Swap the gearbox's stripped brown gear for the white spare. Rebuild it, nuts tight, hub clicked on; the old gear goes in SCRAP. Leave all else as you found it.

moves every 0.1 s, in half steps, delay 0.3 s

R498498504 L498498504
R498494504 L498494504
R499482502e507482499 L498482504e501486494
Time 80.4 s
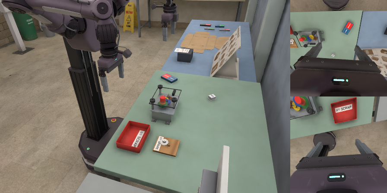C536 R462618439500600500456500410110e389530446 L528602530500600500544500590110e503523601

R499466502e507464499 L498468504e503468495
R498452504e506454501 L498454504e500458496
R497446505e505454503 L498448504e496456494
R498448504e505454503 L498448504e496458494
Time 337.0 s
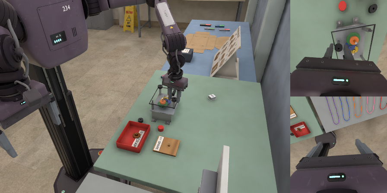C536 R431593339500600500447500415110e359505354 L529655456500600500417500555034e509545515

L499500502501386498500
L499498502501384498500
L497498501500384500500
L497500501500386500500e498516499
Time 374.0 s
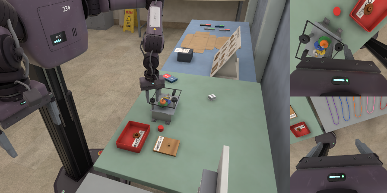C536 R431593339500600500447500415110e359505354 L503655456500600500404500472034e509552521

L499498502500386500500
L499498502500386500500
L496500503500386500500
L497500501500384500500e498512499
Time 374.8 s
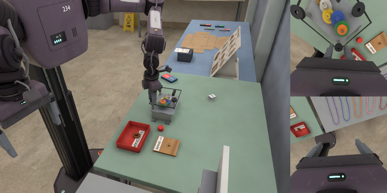C536 R431593339500600500447500415110e359505354 L502656456500600500544500410034e507559524

L499498502500386500500e503494490
L499498502500384500500
L499500502500384500500e499508497
L499500502500386500500e503494495
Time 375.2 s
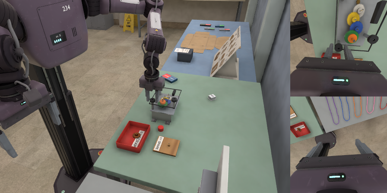C536 R431593339500600500447500415110e359505354 L502655456500600500597500476034e507562526

L499498502500386500500
L499498502500392500466e499506497
L498500504500432500500
hold
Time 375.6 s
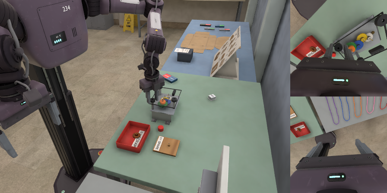C536 R431593339500600500447500415110e359505354 L503656456500600500581500559034e507561525

L498500504500496500500
L498500504
hold
hold
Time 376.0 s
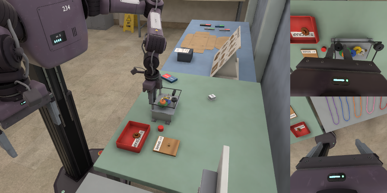C536 R431593339500600500447500415110e359505354 L503655456500600500541500591026e507562525

hold
L498500504500550500500
L498500504500598500500e504486491
L498500504500614500500
L498500504500616500500
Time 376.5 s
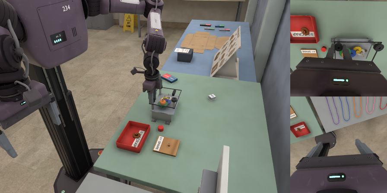C536 R431593339500600500447500415110e359505354 L503655456500600500545500589025e507562525

L498500504500616500500
L498500504500614500500e505480487
L500500504500614500500
L500500504500616500500
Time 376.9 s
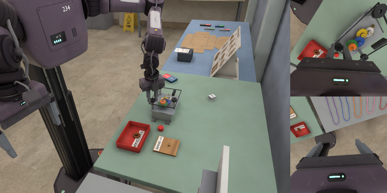C536 R431593339500600500447500415110e359505354 L502655456500600500597500524025e507559525

L500500504500616500500
L501500503500616500500e504482484
L501500503500616500500
L501500503500614500500
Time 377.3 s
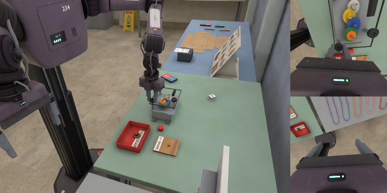C536 R431593338500600500447500415110e359505354 L502655456500600500581500441025e508556523

L501500503500614500500
L501500503500616500500e502478483
L501500503501616498500
L501500503501616498500
